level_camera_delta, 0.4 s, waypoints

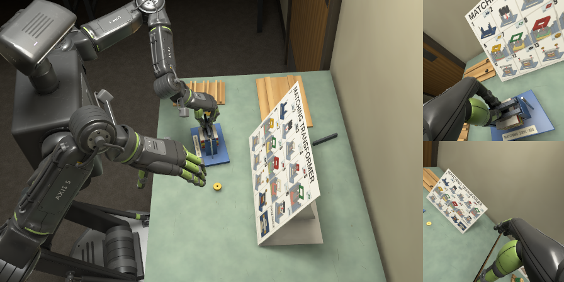R -130 735 522, 0 100 0, 98 0 22, 96, tips 15 -12 123, 21 106 124, 4 106 125, -13 107 122, -28 104 102. L -83 1111 1004, 2 100 -1, -94 1 -33, 3, tips 14 -36 125, 24 -52 126, 6 -56 125, -10 -43 56, -22 -42 51. Base. Camera 1234, -5 77 64, 100 6 0

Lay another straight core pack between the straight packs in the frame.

R500500500t500500500i500500500 L500512501500500500497t505485496i499503498m500504498r500501500l500500500 B500500500
